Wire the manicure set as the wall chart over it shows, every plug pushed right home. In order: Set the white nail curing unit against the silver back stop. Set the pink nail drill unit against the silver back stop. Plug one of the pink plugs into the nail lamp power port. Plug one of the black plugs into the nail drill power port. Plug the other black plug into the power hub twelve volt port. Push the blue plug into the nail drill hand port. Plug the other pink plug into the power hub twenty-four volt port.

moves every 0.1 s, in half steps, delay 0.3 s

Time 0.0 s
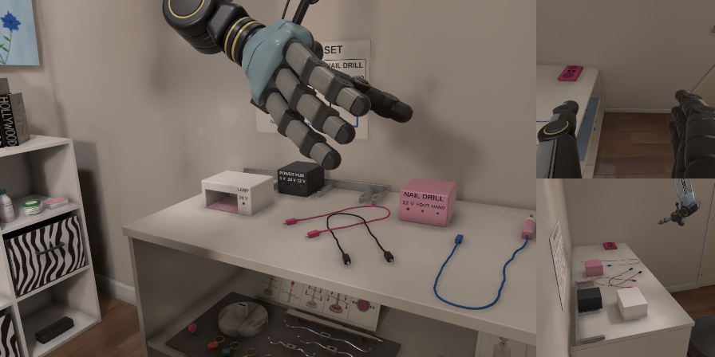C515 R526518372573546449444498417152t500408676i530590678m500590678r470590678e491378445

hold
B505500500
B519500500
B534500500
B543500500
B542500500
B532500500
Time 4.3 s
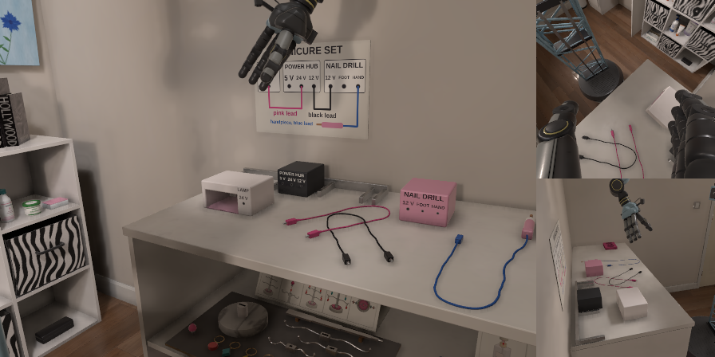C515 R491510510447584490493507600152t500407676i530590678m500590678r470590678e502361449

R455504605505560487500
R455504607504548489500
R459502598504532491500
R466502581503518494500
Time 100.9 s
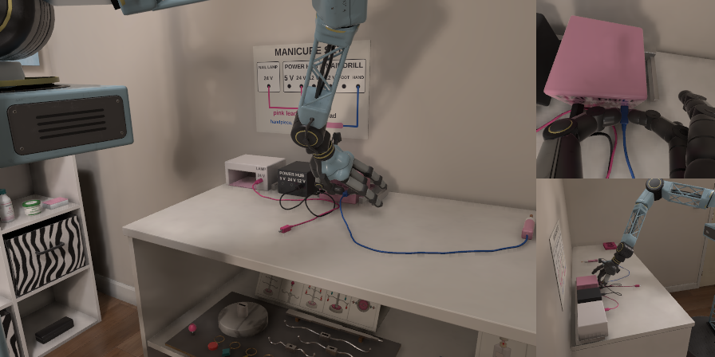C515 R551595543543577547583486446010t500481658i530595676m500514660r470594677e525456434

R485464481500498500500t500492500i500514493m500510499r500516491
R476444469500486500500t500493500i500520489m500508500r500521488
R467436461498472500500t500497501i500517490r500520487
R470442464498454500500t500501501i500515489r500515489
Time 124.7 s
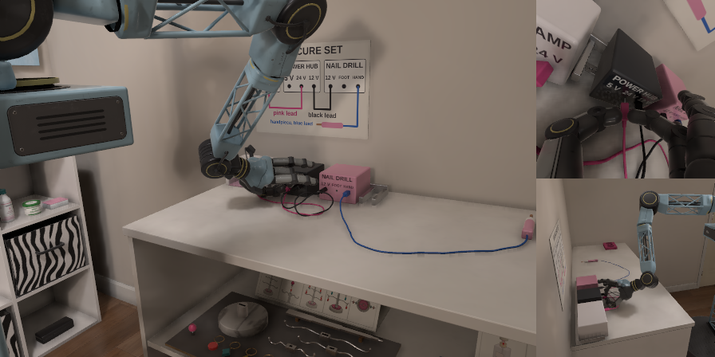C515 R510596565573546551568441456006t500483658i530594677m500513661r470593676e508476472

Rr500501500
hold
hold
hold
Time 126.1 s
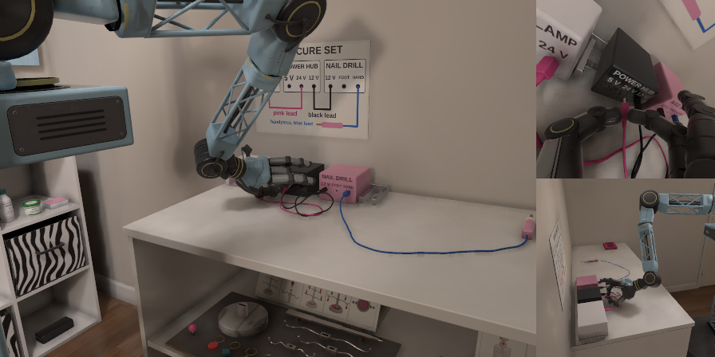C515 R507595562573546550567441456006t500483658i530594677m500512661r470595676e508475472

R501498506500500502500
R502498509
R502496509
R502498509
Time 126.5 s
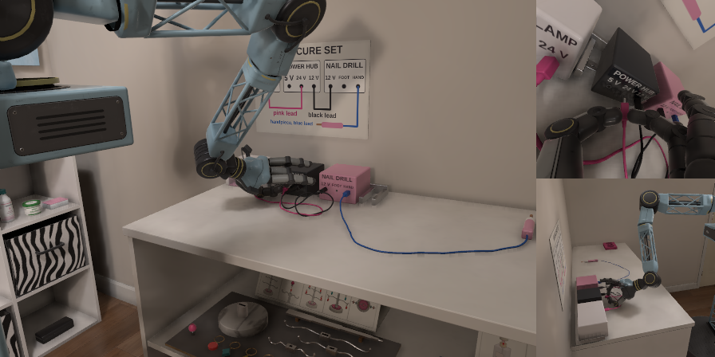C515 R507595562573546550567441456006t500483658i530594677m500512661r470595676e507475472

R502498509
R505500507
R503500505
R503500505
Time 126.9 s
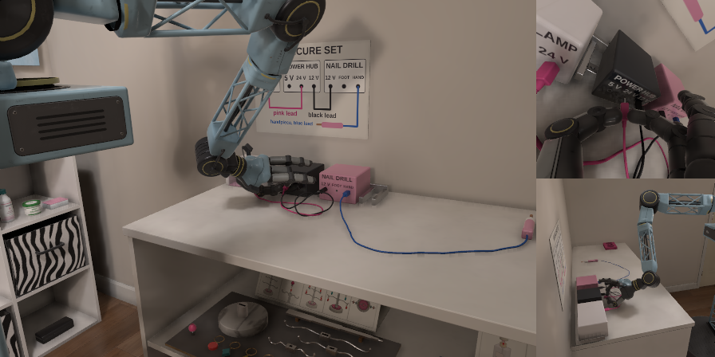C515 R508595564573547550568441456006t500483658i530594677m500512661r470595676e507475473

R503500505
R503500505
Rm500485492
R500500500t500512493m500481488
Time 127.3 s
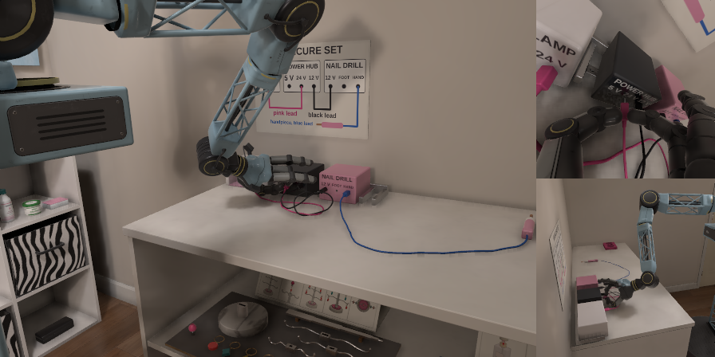C515 R509595565573547550568441456006t500483658i530594677m500512661r470595676e507475473

hold
hold
Rm500481489
hold
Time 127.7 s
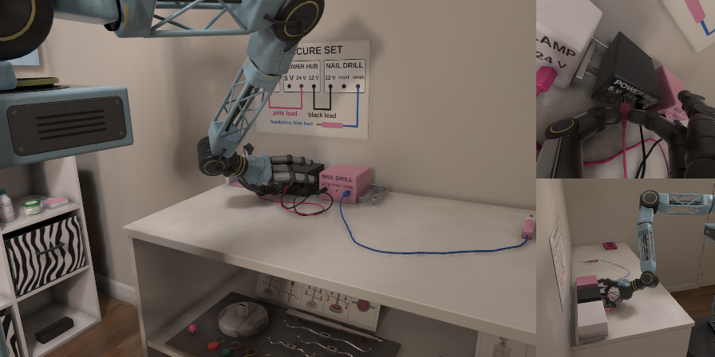C515 R509595565573547550568441456006t500483658i530594677m500512660r470595676e507475473

hold
R498500491t500509495i500499500m500485492r500498501
R495500483500500502500m500486492r500499500
R494502480
R493502484i500501500
hold
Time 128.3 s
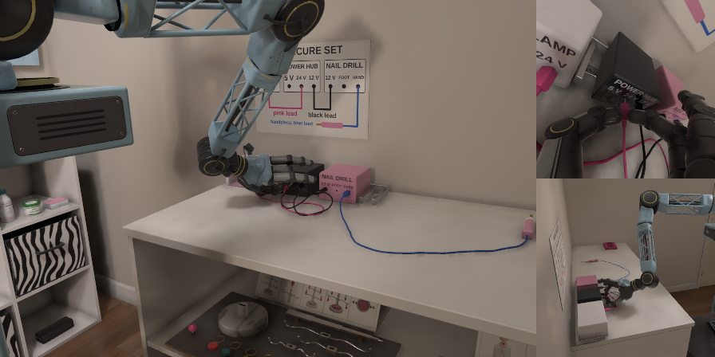C515 R508595564573547550568441456006t500483658i530593677m500512660r470594677e507474473

R498500498
hold
hold
hold
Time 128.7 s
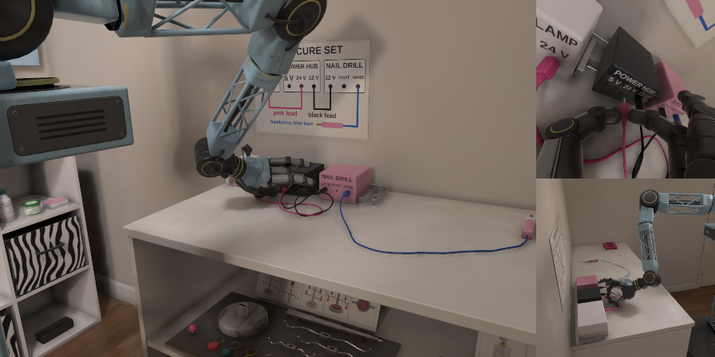C515 R507595562573547550568442456006t500483658i530594677m500512660r470593676e508474472

R500498500497504504500
R500498500494508509500
R502498502491512517500m500485492r500501500
R502498502488514520500m500486492
R502496502486514520500m500485492
R500496502486512518500t500511494m500482490
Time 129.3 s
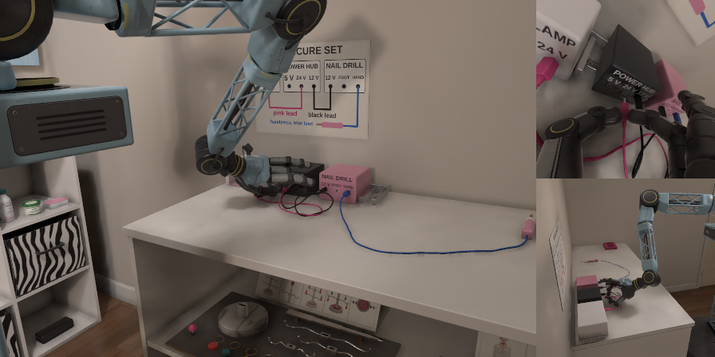C515 R507595562572552546569443455006t500483658i530594677m500512660r470594676e508473471

R502498502491510515500t500513492m500480487
R502498502494506509500t500514491m500477485
R502500500497502506500t500514492m500478486r500499500
Rt500510494i500497501m500483490r500497501
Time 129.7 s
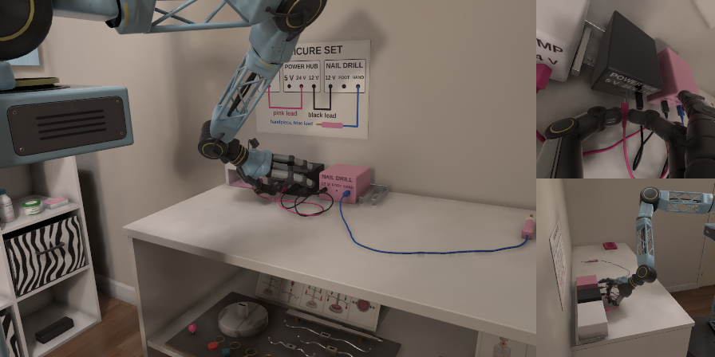C515 R507595562569564534572449453006t500483658i530594677m500512661r470595676e508470471

Rt500509495i500498501m500486492r500498501
Ri500499500
Ri500501499r500501500
hold
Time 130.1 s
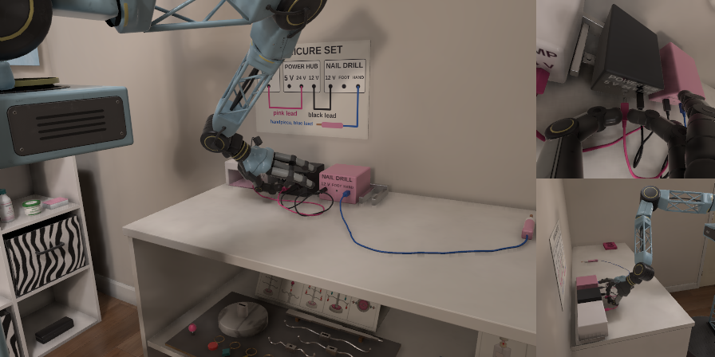C515 R508595562567567532573450453006t500483658i530593677m500512660r470593677e509469470

hold
hold
R503500505498502500500
R505500507
R504500509
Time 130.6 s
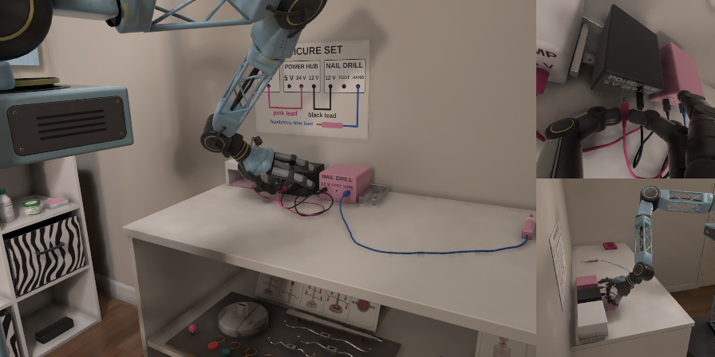C515 R508595562567567532573450453006t500483658i530593676m500512660r470594677e509469470

R505500507500502500500
R505498507
R503498507
R503498507
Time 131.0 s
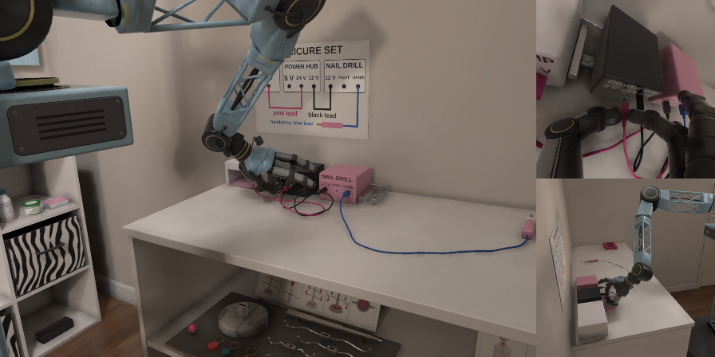C515 R509595564567567530572450452006t500483658i530593676m500512660r470594677e508470471

R505500507
R505500507
R503500505
Rt500510494i500501500m500484490r500501499
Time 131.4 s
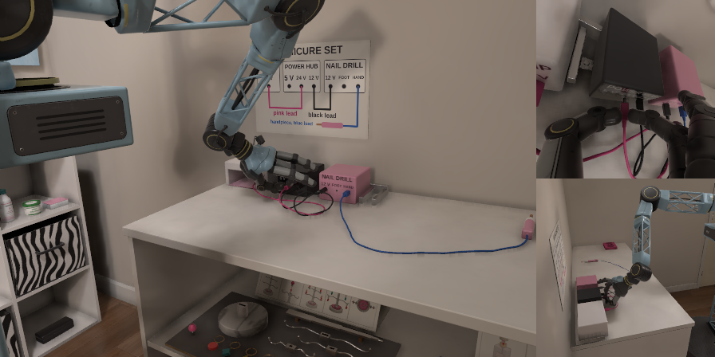C515 R509595565567567530572450452006t500483658i530593676m500512660r470594677e507470472

R500500500t500513493m500480488
Rt500514492m500479487
hold
hold
Rm500479486
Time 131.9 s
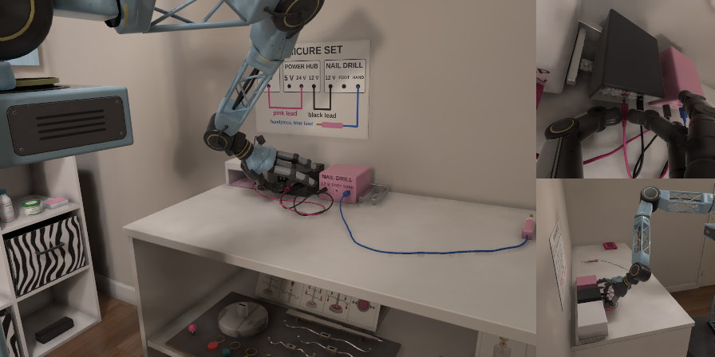C515 R510595565567567530572450452005t500483658i530595676m500512660r470594676e507470472

hold
Rt500512493i500498501m500481488r500498501
R504500503t500509495i500496501m500486492r500496502
R505500507i500498501r500498501
R506500509i500501500m500485491
R510500512t500511493m500482489r500502499
R509500514500498500500t500513492m500480487
R511500514t500514491m500478485
R513500517t500516490m500475483
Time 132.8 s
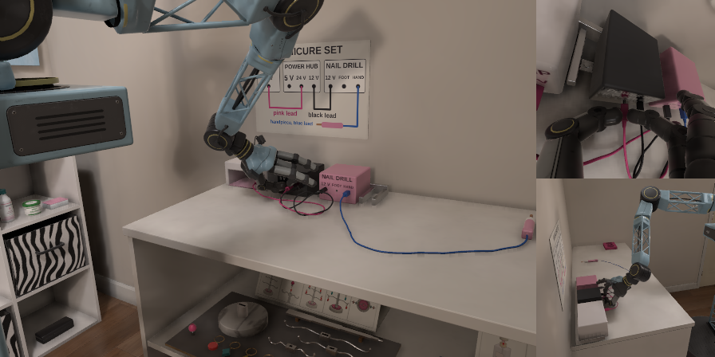C515 R510595566567568530572450452005t500483658i530593677m500512661r470592677e507470472

R513500517502500498500t500517489m500473481r500501500
hold
R510502510
R511502508500500500500
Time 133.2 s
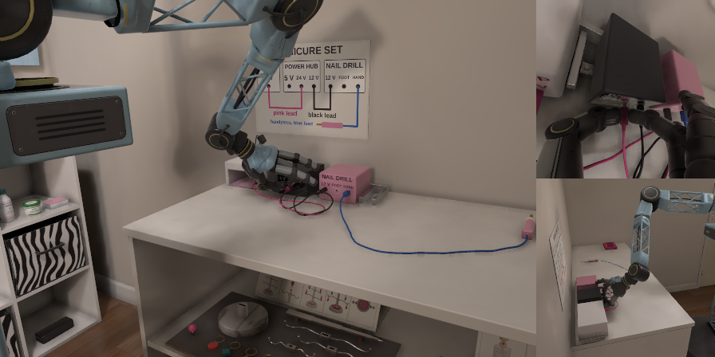C515 R511595568567568531572450453005t500483658i530594677m500512660r470594676e507470473

hold
hold
R507502507
R505500505
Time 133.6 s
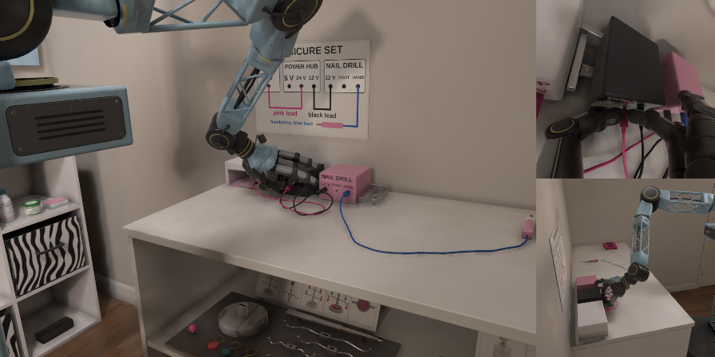C515 R511595568567567531572450453005t500483658i530594677m500512660r470595676e507470473

R503498505496502501500
R503498505491504506500
R503496507488504508500
R503496507488504508500
R503498505491502504500
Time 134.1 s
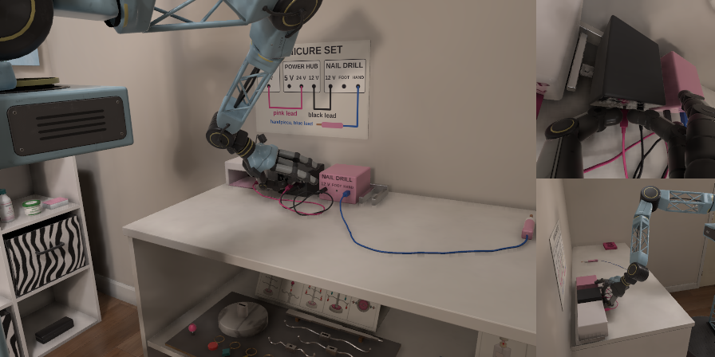C515 R511595568566570528573450453005t500483658i530594677m500512660r470595676e506469473

hold
hold
hold
hold
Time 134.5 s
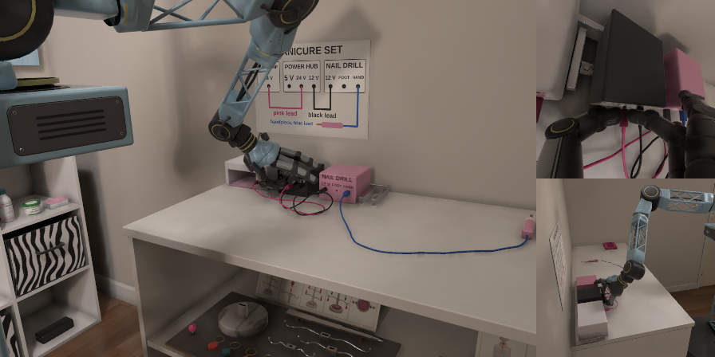C515 R511594568564574522574449455005t500483659i530594677m500512660r470595676e505468474

R503500505
hold
R505500507
R506500509
R508500512
hold
R506500509
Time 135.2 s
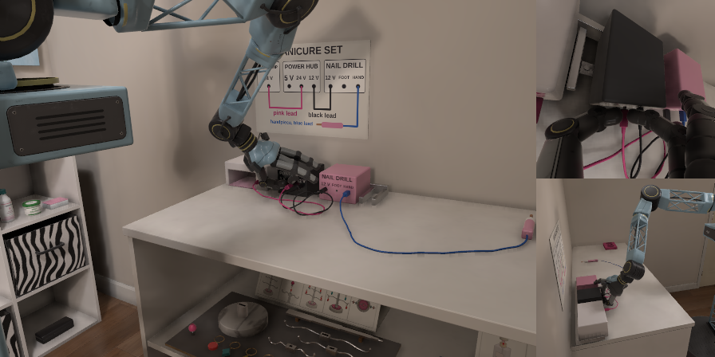C515 R511594569564574522574449455005t500483659i530594677m500512660r470595676e505468474

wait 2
R505500507t500510494m500484491
R503500505t500501499m500498499
R504500503t500499500m500501500
R502500500
Rt500498500m500501500
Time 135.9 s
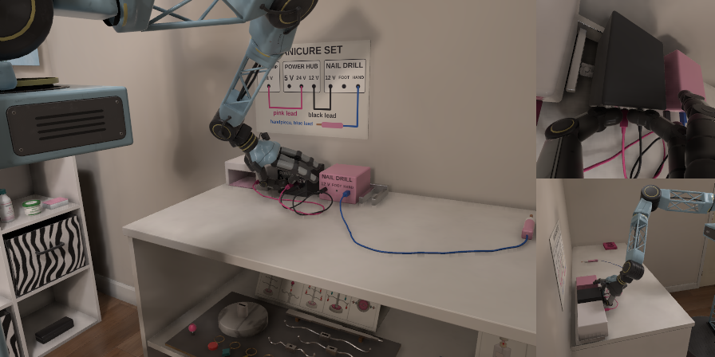C515 R511594569564574522574449455005t500483658i530594677m500512660r470595676e505468474

R500500500t500498500m500502500
R498500498t500494500m500505500
R497500493t500492500i500515492m500507500r500515492
R496502489t500495500i500519489r500520489
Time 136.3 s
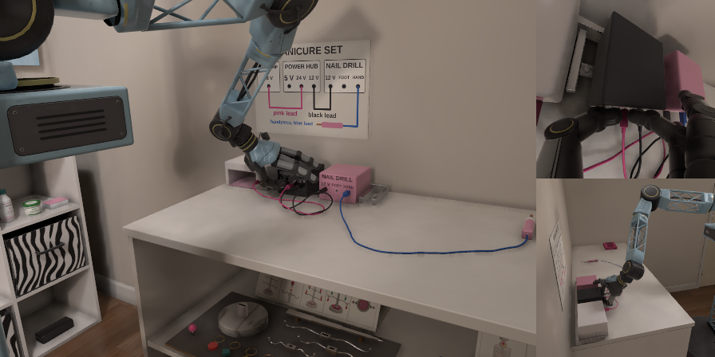C515 R511594569564573523574449455007t500482658i530594677m500513660r470595676e505468474

R496504487t500499500i500519489m500503500r500523485
R498506491i500516489r500515489
R501504496i500513490r500511491
R500502498t500501500
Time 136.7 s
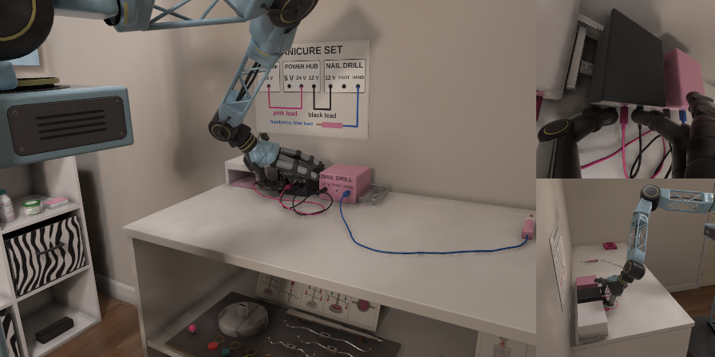C515 R511595567564573523574449455019t500477658i530613666m500519660r470615665e506468474

Ri500505495r500504497
Rr500502498
Rr500501499
Ri500501499
